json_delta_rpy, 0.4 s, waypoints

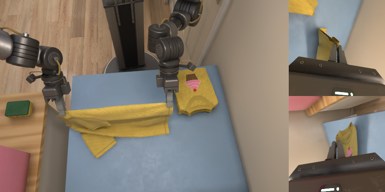R 499 -324 969, 61 -9 -79, -78 11 -62, 5. L 554 68 969, 60 -9 -79, 79 -11 61, 4. Camera 808 -74 1687, -39 7 -92, 22 98 -1

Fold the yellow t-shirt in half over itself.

{"right": {"position": {"x": -29.3, "y": 6.5, "z": -30.0}, "rotation": {"roll": 0.2, "pitch": 0.6, "yaw": 0.0}, "grip": 0.06}, "left": {"position": {"x": -29.3, "y": 6.5, "z": -30.0}, "rotation": {"roll": -0.2, "pitch": 0.3, "yaw": 0.1}, "grip": 0.06}}
